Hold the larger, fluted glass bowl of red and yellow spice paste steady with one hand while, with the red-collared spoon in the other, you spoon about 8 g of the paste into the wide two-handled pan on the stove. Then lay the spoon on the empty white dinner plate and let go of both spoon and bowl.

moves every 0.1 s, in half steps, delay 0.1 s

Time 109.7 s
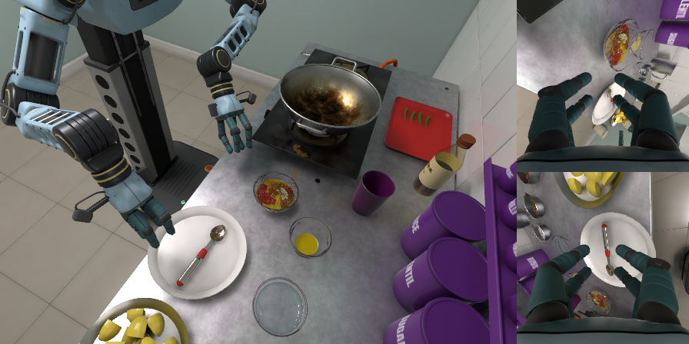C552 R456634315539586468435550557034t519475631i519525631m481525631r481475631e378613378 L495642382532568434542428445030t518523631i519477631m481477631r481524631e497598492

hold
hold
hold
hold
hold
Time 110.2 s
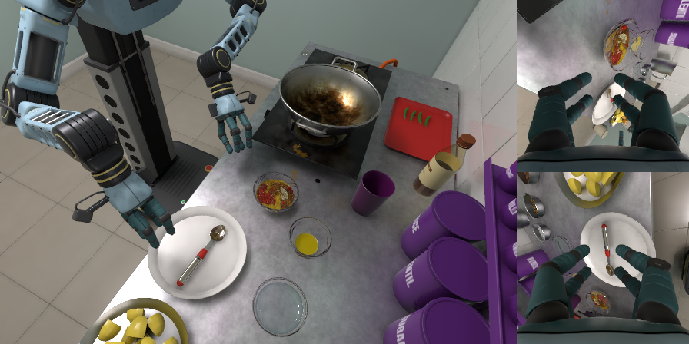C552 R456634315539586468435550557034t519475631i519525631m481525631r481475631e378613378 L495642382532568434542428445030t518523631i519477631m481477631r481524631e497598492

hold
hold
hold
hold
hold
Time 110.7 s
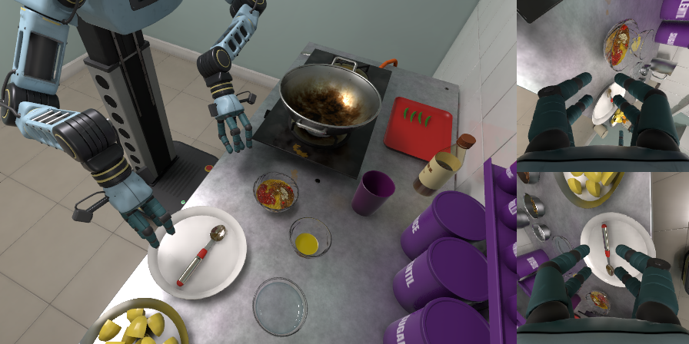C552 R456634315539586468435550557034t519475631i519525631m481525631r481475631e378613378 L495642382532568434542428445030t518523631i519477631m481477631r481524631e497598492

hold
hold
hold
hold
hold
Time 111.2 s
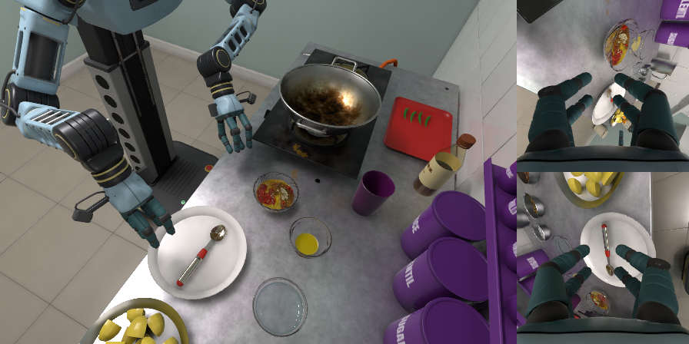C552 R456634315539586468435550557034t519475631i519525631m481525631r481475631e378613378 L495642382532568434542428445030t518523631i519477631m481477631r481524631e497598492

hold
hold
hold
hold
hold
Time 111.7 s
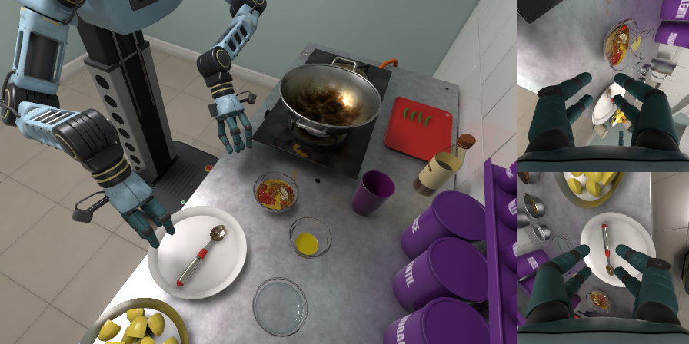C552 R456634315539586468435550557034t519475631i519525631m481525631r481475631e378613378 L495642382532568434542428445030t518523631i519477631m481477631r481524631e497598492

hold
hold
hold
hold
hold
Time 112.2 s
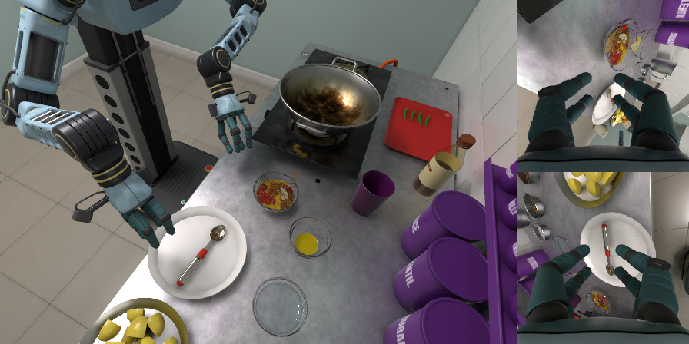C552 R456634315539586468435550557034t519475631i519525631m481525631r481475631e378613378 L495642382532568434542428445030t518523631i519477631m481477631r481524631e497598492

hold
hold
hold
hold
hold
